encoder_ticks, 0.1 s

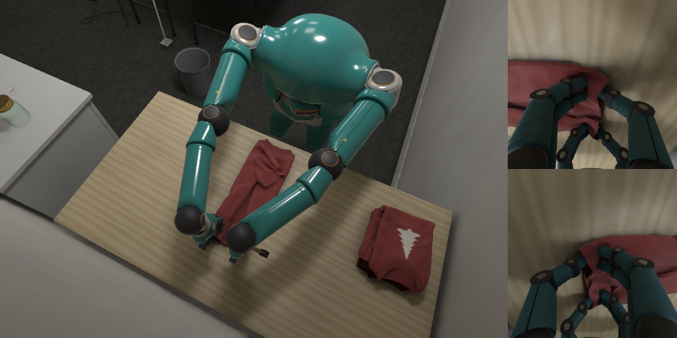R joints 119 21 -70 18 92 -97 -157, 666 -72 19, -15 7 -99, -99 -1 15, 12, tips 0 -14 143, 12 15 145, -12 15 145. L joints 120 19 -73 22 -86 93 28, 663 25 18, -10 -8 -99, 99 -3 -10, 12, tips 0 14 142, 12 -16 145, -12 -15 145. Torso joints 336. Base. Camera 823 135 950, -41 -18 -90, -43 90 1
3403,2284,1252,2257,3092,949,266,12,0,-14,143,12,15,145,-12,15,145,3413,2259,1223,2299,1071,3103,2365,12,0,14,142,12,-16,145,-12,-15,145,336,0,0,2048

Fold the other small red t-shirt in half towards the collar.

3404,2281,1252,2250,3092,948,262,12,0,-15,144,12,14,146,-12,14,146,3413,2257,1222,2295,1071,3102,2362,12,0,15,144,12,-15,145,-12,-14,145,336,0,0,2048
